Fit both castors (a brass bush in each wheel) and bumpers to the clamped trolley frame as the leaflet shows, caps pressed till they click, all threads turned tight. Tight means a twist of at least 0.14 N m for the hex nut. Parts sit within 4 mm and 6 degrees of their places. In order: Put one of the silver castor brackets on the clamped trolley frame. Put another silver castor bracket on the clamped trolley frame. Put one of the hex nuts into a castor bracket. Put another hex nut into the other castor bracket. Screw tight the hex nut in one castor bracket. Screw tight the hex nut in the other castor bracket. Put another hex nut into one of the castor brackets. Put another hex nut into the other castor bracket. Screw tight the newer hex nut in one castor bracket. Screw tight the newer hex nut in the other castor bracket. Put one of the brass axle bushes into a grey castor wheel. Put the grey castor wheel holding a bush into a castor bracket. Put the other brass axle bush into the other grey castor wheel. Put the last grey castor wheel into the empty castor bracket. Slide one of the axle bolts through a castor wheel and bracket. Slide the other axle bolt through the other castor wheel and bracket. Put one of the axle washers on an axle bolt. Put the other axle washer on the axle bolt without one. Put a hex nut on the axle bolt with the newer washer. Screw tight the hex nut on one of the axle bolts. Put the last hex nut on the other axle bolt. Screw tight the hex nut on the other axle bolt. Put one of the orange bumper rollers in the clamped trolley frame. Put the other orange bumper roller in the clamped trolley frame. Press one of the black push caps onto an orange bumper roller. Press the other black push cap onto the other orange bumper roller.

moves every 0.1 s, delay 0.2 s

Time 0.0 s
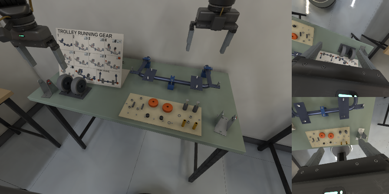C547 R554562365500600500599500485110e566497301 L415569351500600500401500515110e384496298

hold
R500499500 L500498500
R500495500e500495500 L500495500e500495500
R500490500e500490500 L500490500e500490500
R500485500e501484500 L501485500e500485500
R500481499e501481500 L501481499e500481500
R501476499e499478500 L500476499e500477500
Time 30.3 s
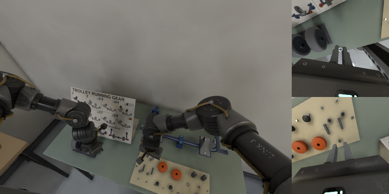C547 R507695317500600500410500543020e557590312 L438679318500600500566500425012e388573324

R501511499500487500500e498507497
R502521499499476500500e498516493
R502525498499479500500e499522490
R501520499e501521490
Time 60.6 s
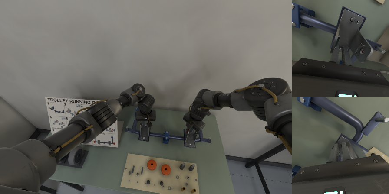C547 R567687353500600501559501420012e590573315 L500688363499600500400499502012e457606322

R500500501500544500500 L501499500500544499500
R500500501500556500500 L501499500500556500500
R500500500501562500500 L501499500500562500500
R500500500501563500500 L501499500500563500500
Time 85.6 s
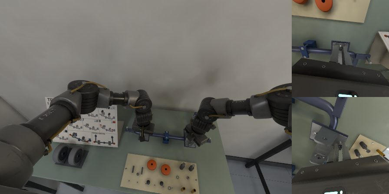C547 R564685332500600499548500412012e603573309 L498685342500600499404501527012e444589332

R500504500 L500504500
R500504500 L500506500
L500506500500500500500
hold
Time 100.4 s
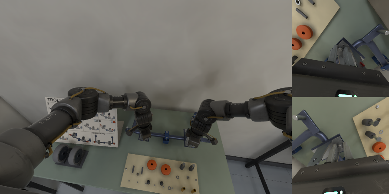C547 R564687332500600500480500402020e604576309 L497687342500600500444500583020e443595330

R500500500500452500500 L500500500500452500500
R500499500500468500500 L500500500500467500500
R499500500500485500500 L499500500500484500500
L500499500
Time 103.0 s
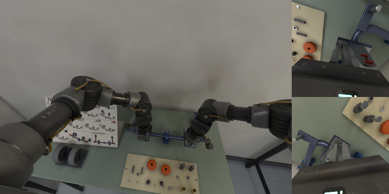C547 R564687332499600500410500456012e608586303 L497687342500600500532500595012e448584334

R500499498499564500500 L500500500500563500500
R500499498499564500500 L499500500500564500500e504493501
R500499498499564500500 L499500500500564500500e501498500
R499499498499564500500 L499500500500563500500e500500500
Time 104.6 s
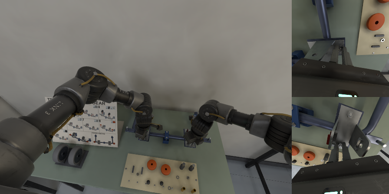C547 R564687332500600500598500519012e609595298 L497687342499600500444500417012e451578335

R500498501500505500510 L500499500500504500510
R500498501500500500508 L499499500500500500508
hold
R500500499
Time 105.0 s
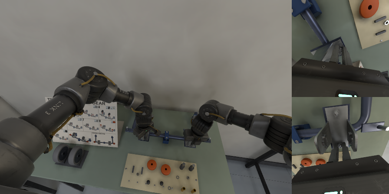C547 R564687332500600500600500498019e609595298 L497687342500600500428500430016e452578336

R500501499500493500500 L500500500500493500500
R500501499500480500500 L500500500500480500500
R500500500500464500500 L500500499500464500500
R500500500500450500500 L500501499500450500500
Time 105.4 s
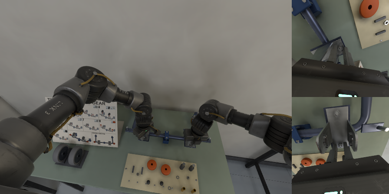C547 R564687332500600500600500504020e609595299 L497687342500600500432500426020e451578335

R499500500500440501500e500486507 L500501500500440500500
R500500500500437500500 L500501500500437500500
R500499499500436500500 L500500500501436500500
R500500499500436500500 L500500499501436500500
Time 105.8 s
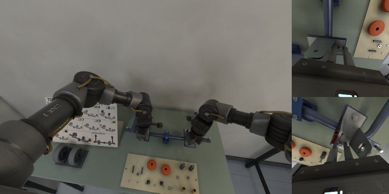C547 R564687332499600500574501567020e609590301 L497687342500600500495500400020e448585334

R500500500501436501500e497484509 L500500499500436500500
R500500500501436500500 L500500500500436500500
R500499500501437500500 L500500501500437500500
R499500500500437500500 L500500500500437500500
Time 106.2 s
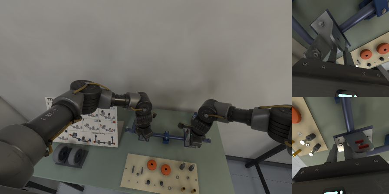C547 R564687332499600500497500600020e608584304 L497687342500600500573500432020e444591332

R500500500500436500500 L500501499500436500500e499507497
R500500500500436500500 L500500499500437501500e501502499
R500499500500436500500 L500500500501436501500e501500500
R501500500500437500500e495490505 L500500500500436500500e500501500
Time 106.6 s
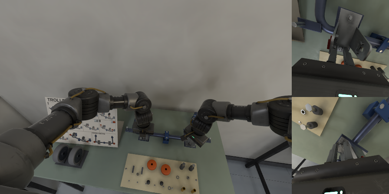C547 R564687332499600500422500563020e605579307 L497688342500600499599500511020e444595330

R500499500501437500500e498495502 L500500500500436500500e499500500
R500500499501437500500e500499500 L500499500500437500500e500499500
R500499500501436500500e501500500 L501500499501436500500e500500500
R500500500500436500500e500500500 L500500500501436500500e500501500
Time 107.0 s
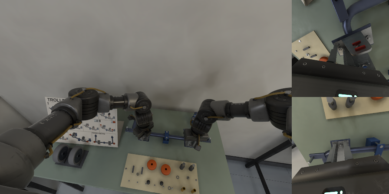C547 R564687332500600500402500482020e604576309 L497687342500600499556501583020e443595330

R500500500500436500500e499499501 L500500500500436500500e500500500
R500500500500436500500e500500500 L500499500500437500500e500500500
R500500500500436500500e501501499 L500500500500437500500e501500500
R500500499500436500500e500500500 L500500500500436500500e500499500
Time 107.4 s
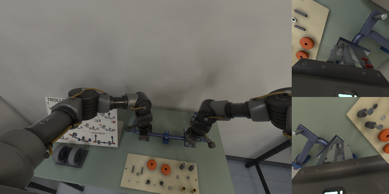C547 R564687332500600500450500413020e604576309 L497687342500600500473500596020e443595330

R500499500500443500500 L500500500500442500500
R500500500500453500500 L500499500500452500500e499505498
R500500500500468500500 L499500499500468500500
R499500499500484500500 L500500500500484500500
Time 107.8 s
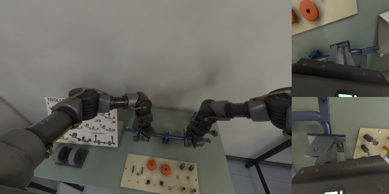C547 R564687332500600500529500404020e602575310 L497688342499600500412499547020e443597329

hold
hold
hold
hold
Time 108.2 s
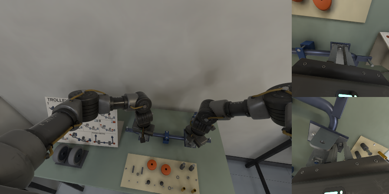C547 R564687332500600500549500413020e602573310 L497687342499600500404500527020e443597329

hold
hold
R500500500500500500480 L500500500500500500480
hold
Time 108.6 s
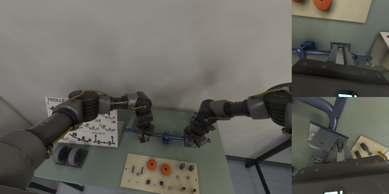C547 R564687332500600500548500412020e602574310 L497687342499600500404499527020e443597329

hold
hold
hold
hold
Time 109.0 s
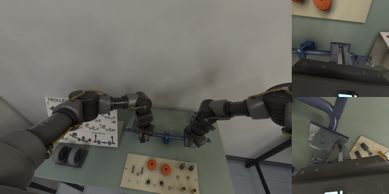C547 R564687332500600500548500412012e602574310 L497687342499600500404499527012e443597329

R500499499500502500500 L500499500500503500500
R500499500500513500500 L499499500500514499500
R500499500500527500500 L499499500501528499500
R500499500500544500500 L499499500501544499500
R500499500500556500500 L499499500501556500500e504484507
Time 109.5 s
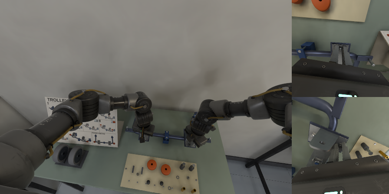C547 R564687332500600500539500408012e603575309 L497687342500600500408500538012e442596329

R500499500500562500500 L499499500500562501500
R500499499500563500500 L499499500500563501500
R500499499500564500500 L499499500500564500500
R500499499500563500500 L499499500500563500500
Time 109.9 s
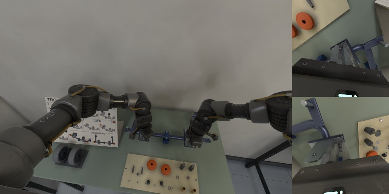C547 R564687332500600500465500406012e606581306 L497688342500600500458500591012e444590332

R500499499500564500500 L499499500501564500500e508482506
R500499499500564500500 L499499500501564501500
R500499499499564500500 L499499500501564501500
R500499499499563500500 L499499500501563500500e512480505
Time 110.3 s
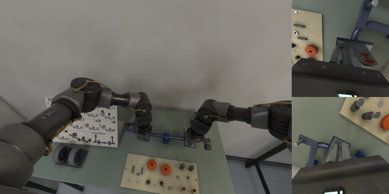C547 R564687332500600500406500466012e608587303 L497688342501600500542500591012e447584334

R500499499500563500500 L499499500501563500500e510483504
R500499499500563500500 L499499500501563500500e507489502
R499499499500563500500 L499498500501563501500e502497500
R499499499499564500500 L499498500500564501500e501499500
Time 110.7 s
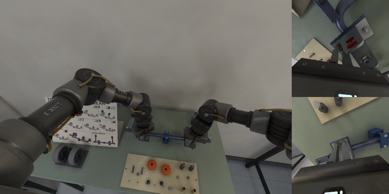C547 R564687332500600500413500549012e609593300 L497687342500600500596500527012e451578335

R499499499500564500500e501503499 L499498500500564500500e500500500
R499499499500564501500e501499500 L499498500500564500500e499499500
R499499499500564500500e501496501 L499498500501564500500e500499500
R499498499499564500500e500500500 L499498500501564500500e500499500
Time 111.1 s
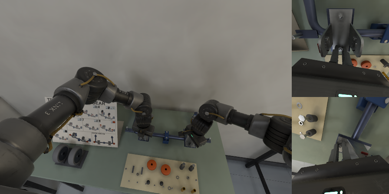C547 R564687332500600500481500598012e609595298 L497688342500600500583500444012e451578335

R499498499500564500500e500500500 L499498500500564500500e500498501
R499498500500564501500e501499500 L499498500500564500500e500499500
R499498500500564500500e501499500 L499498500501564500500e500499500
R499498500500562500500e500499501 L499498500501562500500e499500500
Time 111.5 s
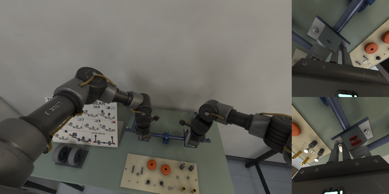C547 R564687332500600500562500578012e609595298 L497688342500600500511500401012e451578335

R500498500500553500500e501498501 L499498500500553500500
R500498500500540501500 L499498500500540501500
R500498500500524501500 L499498500500524501500
R500498500500510500510 L499498500500510500510
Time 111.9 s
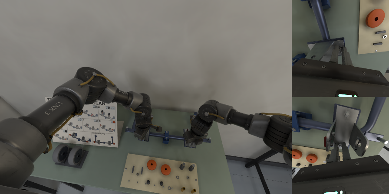C547 R564687332500600500599500513012e609595298 L497688342500600500439500421012e452577335

R500498500500502500508 L499498500500502500508
hold
hold
R500500499500497500500 L501500499500497500500
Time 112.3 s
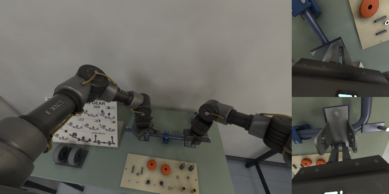C547 R564687332500600500600500498020e609595298 L497688342500600500428500431021e452576336

R500501499500486500500 L501500499500486500500
R500500500500473500500 L500500500500472500500
R499500500500456500500 L499500500500456500500
R499500500501445500500e499486508 L500500500500445500500
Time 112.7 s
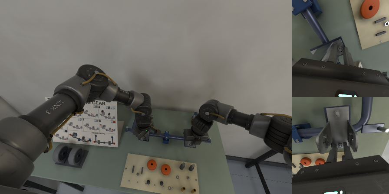C547 R564687332500600500600500509020e609595299 L497687342500600500436500423020e451577336

R500500499501438500500 L500501499500438500500
R500500500500436500500 L500500500500436500500
R500500500500436500500 L500500500500436500500
R500500500500437500500 L500500500500437500500
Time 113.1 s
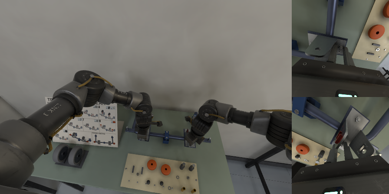C547 R564687332500600500567500574020e609589302 L497687342500600500506500400020e448584334

R500500499500436500500e497484508 L500501499500437500500
R500499500500436500500 L500500499501436500500
R500499500501436500500 L500500500501436500500
R500500500501436500500 L500500500500436500500
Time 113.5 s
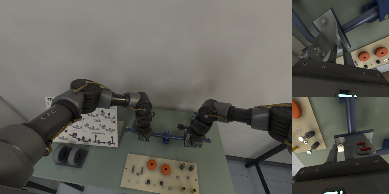C547 R564687332500600500487500599020e607584305 L497688342500600500579500439020e444591332

R499500500500436500500e492483509 L500501500500436500500e495512494
R500500500500436500500 L500500500500436500500e498507497
R500499500500437500500e494488506 L500500500500437500500e499500500
R500500500500436500500e498495502 L500500500500436500500e500500500
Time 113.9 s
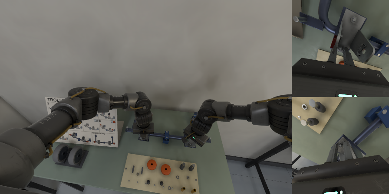C547 R564687332500600500416500554020e604578308 L497688342500600500598500521020e443596330

R500500500500437500500e499499500 L500500499500437500500e500500500
R500500500501436500500e500499500 L501500499500436500500e499501499
R500499500501436500500e500498500 L500499500500436500500e499500500
R500499500500437500500e500499500 L500499500500437500500e500499500
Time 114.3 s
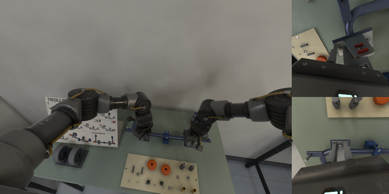C547 R564687332500600500404500471020e604577309 L497688342500600500547500588020e443596330

R500500500500436500500e501502499 L500500500500436500500e500500500
R500500499500436500500e501502499 L500500500500436499500e499501500
R500500500500436500500e501500500 L500500500500436499500e499499500
R500499500500438500500 L500500500500438500500e499501499
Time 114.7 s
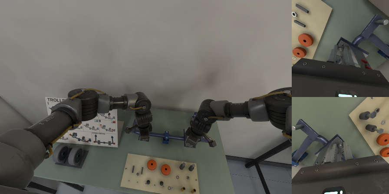C547 R564687332500600500460500408020e604577309 L497688342500600500463500593020e443596330

R500500500500447500500 L500500500500447500500e500499500
R500500500500460500500 L500500499500460500500
R499500499500476500500 L500499500500476500500
hold
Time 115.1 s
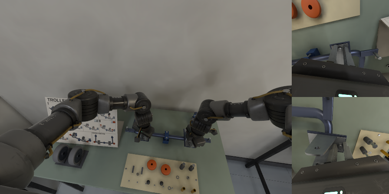C547 R564687332500600500535500406020e602574310 L497688342500600501409500541020e443596330

L500500500
R501500500
hold
hold
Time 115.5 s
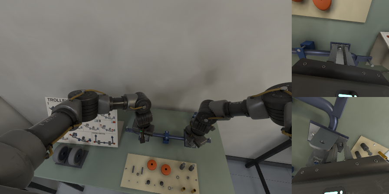C547 R564687332500600500548500413020e602573310 L497688342500600501404500527020e443597329

hold
hold
R500500500500500500480 L501500500499500500480
hold
hold
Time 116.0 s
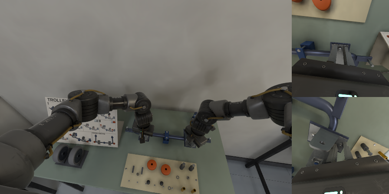C547 R564687332500600500548500412020e602574310 L497688342500600500404500528020e443597329

L500499500
R499500499500502500500 L500499500501502500500
R499500499500513500500 L500499500501513499500e499494503
R499500499500527500500 L500499500500527499500
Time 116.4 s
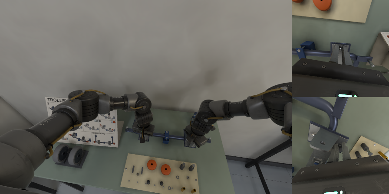C547 R564687332500600500548500412012e602574310 L497688342500600500404500528012e443597329

R499500499500544500500 L500499500500544500500
R499500499500557500500 L500499500500556500500
R499500499500563501500 L500499500500562500500
R499500499500564501500 L500499500500564500500e506482507
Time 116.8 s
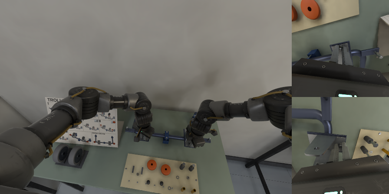C547 R564688332501600500498500400012e604577308 L497688342500600500431500573012e444593331

R499500499500564500500 L500499500501564500500
R499499499499564500500 L500499500501564500500
R499499499500564501500 L500499500500563500500e508482505
R499499499500565501500 L500499500500563500500
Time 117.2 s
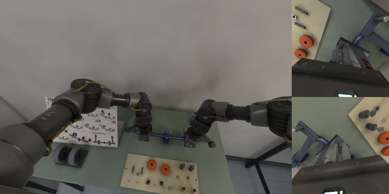C547 R564688332500600500422500437012e607584305 L497688342500600500511500599012e446587333

R499499499500565500500 L500499500500564500500
R499499499499564500500 L500499500501564500500
R499499499500564500500 L499499500500564499500
R499499499500565500500e502511493 L499499500500563499500e502494502
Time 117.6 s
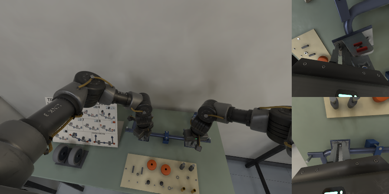C547 R564688332500600500402500518012e608590301 L497688342500600499583501556012e450580335

R499499499500564501500 L500499500501563500500e500499500
R499499499499564501500 L500499500501563500500e499501500
R499499499500564500500e500506497 L500499500500564500500e500499500
R499499499500564500500 L500499500500563500500e499500500
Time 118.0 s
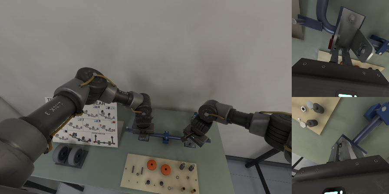C547 R564688332500600500451500587012e609595298 L497688342500600500596500473012e451579335

R499499499500564500500e500499500 L500499500500564500500e498500500
R499499499500564501500e500499500 L500499500500564499500e499499501
R499499499499563500500e500497502 L500498500500563499500e500497500
R499499499500564500500e500501500 L500498500500564500500e500498500
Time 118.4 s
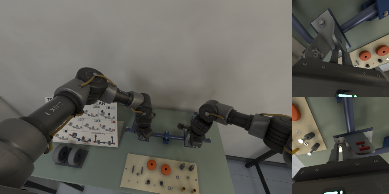C547 R564688332500600500534500594012e609595298 L497688342500600500543500410012e451579335

R499499499500564500500e500500500 L500498500501564500500e499500500
R499499499500562501500e501499500 L500498500501562500500e500498500
R499499499500553501500e500497501 L500498500500554500500e499499500
R499499500500541500500 L500499500500541500500
